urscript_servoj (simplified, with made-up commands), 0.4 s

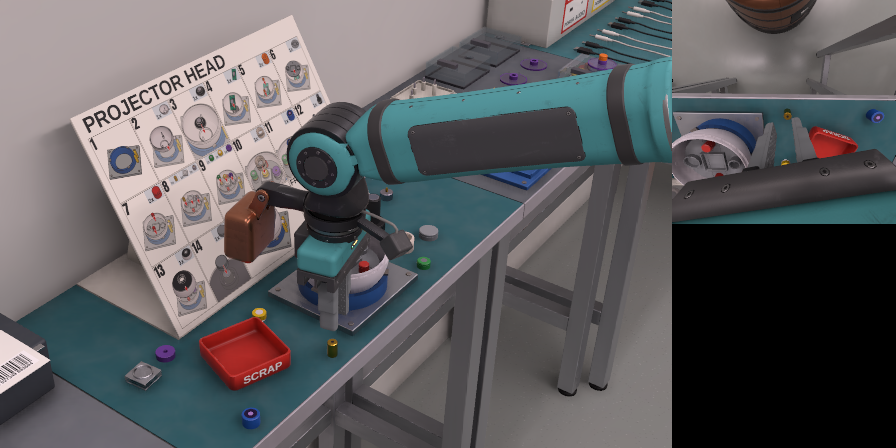R joints -17 -4 114 0 70 -4, 572 153 63, 0 -1 -100, -35 94 -1, 23. Camera -72 837 803, 57 -61 -55, -73 -69 1
servoj([-0.2937, -0.0731, 1.9979, -0.0072, 1.2140, -0.0627])
rq_move(202)

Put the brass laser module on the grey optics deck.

servoj([-0.3016, -0.0658, 2.0221, -0.0001, 1.1832, -0.0729])
